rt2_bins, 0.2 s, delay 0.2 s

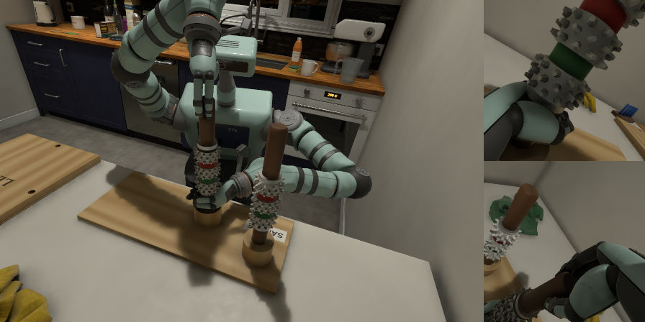R 575 17 1178, -2 4 -100, 100 6 -2, 22, tips 12 22 104, 18 57 105, 4 57 104. L 567 -28 956, 0 -99 -16, -100 0 0, 0, tips 18 -51 90, 19 -32 64, 5 -27 62. Base. Camera 1020 103 1360, -84 -2 -54, -8 99 8

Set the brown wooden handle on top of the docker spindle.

0 128 129 129 127 128 97 232 128 128 128 128 128 128 128 128 128 128 128 128 128 128 128 255 128 128 128 128 128 128 128 128 128 128 128 128
